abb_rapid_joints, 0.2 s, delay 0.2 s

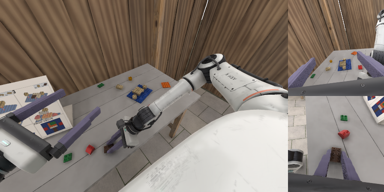R joints 78 43 -120 116 -137 17 24, 381 -9 18, 19 68 -71, 96 -26 0, 31. L joints 9 16 -12 140 -125 63 -23, 425 7 315, 54 -83 -14, -84 -53 -14, 128. Torso joints 310. Base. Camera 137 -45 560, 58 -39 -72, -55 -83 0
T_ROB_R: MoveAbsJ [77.7,42.8,-119.7,115.8,-137.2,17.4,24.3], vmax, fine, tool0;
T_ROB_R: g_MoveTo 30.7;
T_ROB_L: MoveAbsJ [9.3,16.1,-12.1,140.4,-125.2,63.4,-23.3], vmax, fine, tool0;
T_ROB_L: g_MoveTo 128.0;
Set_torso [309.8];
Set_base [0.0,0.0,0.0];

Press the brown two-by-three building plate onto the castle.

T_ROB_R: MoveAbsJ [84.8,49.7,-120.5,121.5,-134.2,19.7,27.1], vmax, fine, tool0;
T_ROB_R: g_MoveTo 0.0;
T_ROB_L: MoveAbsJ [9.5,16.0,-12.1,140.5,-125.3,63.6,-23.1], vmax, fine, tool0;
Set_torso [308.7];
